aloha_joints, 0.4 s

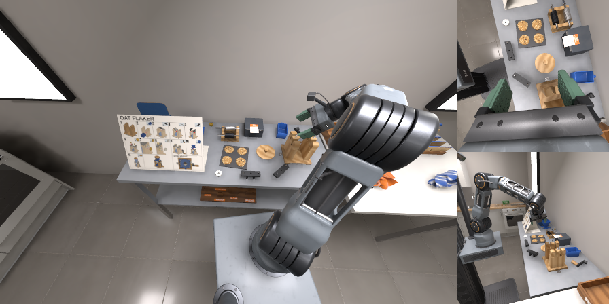R joints 42 19 96 37 81 48, 445 -200 310, 26 57 -78, 96 -24 14, 83. Torso joints 577. Base. Head -7 52. Camera 15 157 738, 61 -7 -79, -12 -99 0
[0.740, 0.326, 1.681, 0.645, 1.413, 0.834, 0.88, 0.577, 0.000, 0.000, 0.000, -0.120, 0.907]

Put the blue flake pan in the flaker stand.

[0.660, 0.578, 1.375, 0.400, 1.333, 0.516, 0.88, 0.577, 0.000, 0.000, 0.000, -0.120, 0.907]
